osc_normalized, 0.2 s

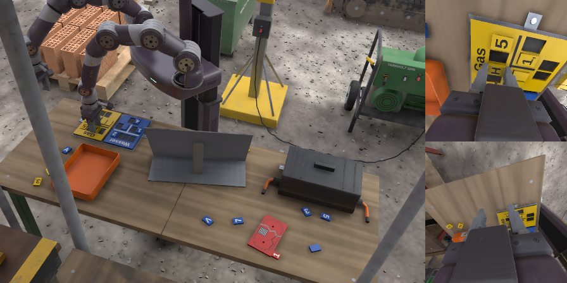R 541 -212 194, -1 0 -100, -85 -53 1, 50. L 395 -63 29, -1 0 -100, -81 -58 1, 37. Base. Camera 832 1311 1270, -46 -56 -69, -80 60 5

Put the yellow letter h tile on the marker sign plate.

[0.000, 0.000, 0.000, 0.000, 0.000, 0.000, -0.06, -0.003, 0.001, -0.025, 0.003, 0.004, 0.000, -0.10, 0.000, 0.000, 0.000]
